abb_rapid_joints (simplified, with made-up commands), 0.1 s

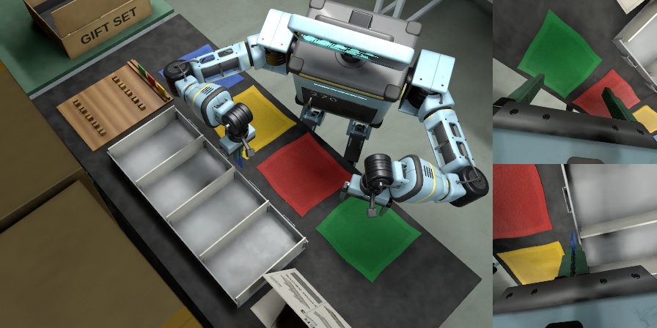R joints 99 56 -63 125 91 -107 5, 404 -253 143, 0 -1 -100, 89 -46 0, 4. L joints 108 35 -61 106 91 -115 70, 469 171 208, 0 0 -100, 0 -100 0, 110. Torso joints 423. Base. Camera 1140 69 1479, -46 -18 -87, -36 93 0
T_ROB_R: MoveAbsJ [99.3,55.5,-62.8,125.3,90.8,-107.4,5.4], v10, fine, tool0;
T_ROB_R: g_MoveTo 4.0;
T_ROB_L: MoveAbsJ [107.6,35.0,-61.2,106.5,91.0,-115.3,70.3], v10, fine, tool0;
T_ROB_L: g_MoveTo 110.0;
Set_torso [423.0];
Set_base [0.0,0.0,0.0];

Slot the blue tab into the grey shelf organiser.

T_ROB_R: MoveAbsJ [105.0,49.1,-71.2,120.5,90.1,-103.5,7.9], v400, fine, tool0;
T_ROB_R: g_MoveTo 0.1;
T_ROB_L: MoveAbsJ [107.3,35.1,-61.4,106.5,90.8,-115.0,70.2], v20, fine, tool0;
Set_torso [424.3];
Set_base [0.0,0.1,0.0];
